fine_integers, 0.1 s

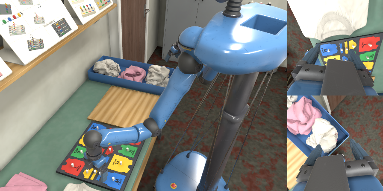R 517 -308 227, 41 -9 -91, -21 -98 0, 94. L 209 708 149, 0 4 -100, 100 4 0, 94. Base. Camera -355 1058 1105, 51 -60 -62, -75 -66 2
51706,-30791,22742,30088,-3152,6677,9400,20934,70757,14920,-21578,-22484,-451,9400,0,0,0

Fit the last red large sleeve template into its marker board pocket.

51715,-30825,22724,30084,-3155,6672,9400,19384,72098,14921,-21690,-22596,-25,9400,4,-1,0
